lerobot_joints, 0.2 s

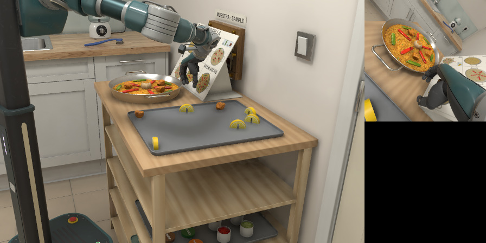R joints 56 67 -72 87 113 -58 -76, 506 -287 83, 7 -2 -100, 17 99 -1, 45, tips 15 17 124, 24 77 125, 7 77 126, -10 40 66, -22 39 59. Torso joints 804. Base. Camera -541 -1327 519, 64 66 -38, 72 -69 1
{"j1.pos": 56.2, "j2.pos": 66.9, "j3.pos": -72.4, "j4.pos": 87.1, "j5.pos": 112.8, "j6.pos": -57.7, "j7.pos": -76.4, "grip.pos": 47, "thumb_x.pos": 14.9, "thumb_y.pos": 16.7, "thumb_z.pos": 124.5, "index_x.pos": 23.9, "index_y.pos": 76.9, "index_z.pos": 125.4, "middle_x.pos": 6.8, "middle_y.pos": 77.4, "middle_z.pos": 125.8, "ring_x.pos": -9.8, "ring_y.pos": 40.1, "ring_z.pos": 65.9, "little_x.pos": -21.5, "little_y.pos": 38.9, "little_z.pos": 59.4, "t1.pos": 803.9, "forward.pos": 0.0, "left.pos": 0.0, "turn_left.pos": 0.0}

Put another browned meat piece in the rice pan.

{"j1.pos": 55.5, "j2.pos": 66.8, "j3.pos": -70.0, "j4.pos": 76.7, "j5.pos": 117.4, "j6.pos": -66.5, "j7.pos": -87.3, "grip.pos": 48, "thumb_x.pos": 14.9, "thumb_y.pos": 17.0, "thumb_z.pos": 124.5, "index_x.pos": 23.2, "index_y.pos": 77.1, "index_z.pos": 125.4, "middle_x.pos": 6.7, "middle_y.pos": 77.0, "middle_z.pos": 125.7, "ring_x.pos": -9.9, "ring_y.pos": 40.0, "ring_z.pos": 65.8, "little_x.pos": -21.3, "little_y.pos": 38.9, "little_z.pos": 59.4, "t1.pos": 803.9, "forward.pos": 0.0, "left.pos": 0.0, "turn_left.pos": 0.0}
